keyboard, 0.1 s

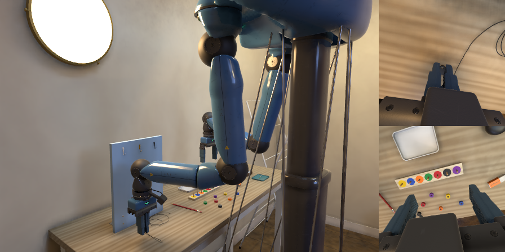R 108 342 1359, 0 100 0, 68 0 73, 94. L -167 478 856, 0 100 1, 63 -1 77, 10. Camera 1323, 0 12 99, 100 0 0

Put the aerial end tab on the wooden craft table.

L> a1 f7 s1 x2
